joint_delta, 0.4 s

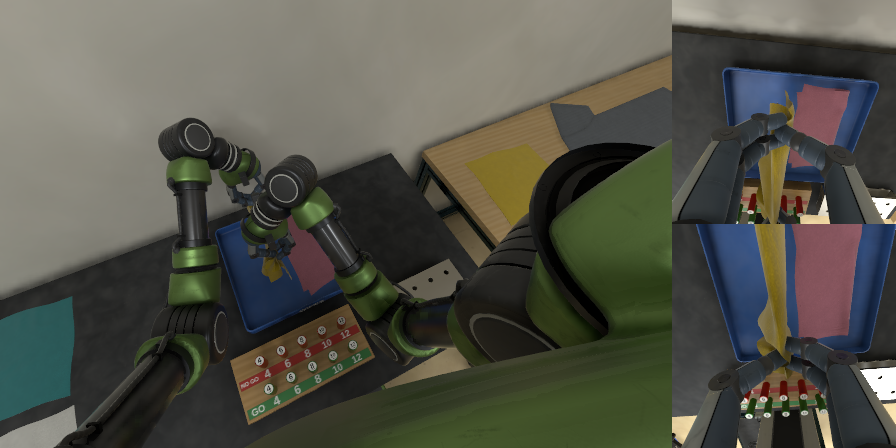R joints -19 6 125 41 -110 131, 424 -34 177, 0 0 -100, 0 -100 0, 0, tips 0 -4 141, 12 6 144, -12 7 144. L joints -20 30 89 38 -100 123, 591 -34 177, 0 0 -100, 0 -100 0, 0, tips 0 -1 139, 12 -6 144, -12 -3 143. Torso joints 691. Base. Camera 95 -30 821, 45 -22 -86, -43 -90 0

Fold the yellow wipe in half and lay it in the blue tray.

Rt500518490i500484491m500482491 L499500500500500501500t500486491i500515492m500513493 B500500500
